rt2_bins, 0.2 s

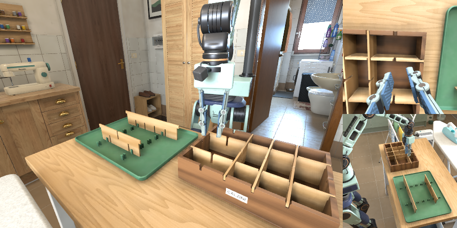R 588 98 145, 0 0 -100, 11 -99 0, 30. Base. Camera 1035 201 364, -83 -43 -36, -45 89 -4

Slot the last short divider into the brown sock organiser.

0 130 97 130 127 128 157 200 128 128 128
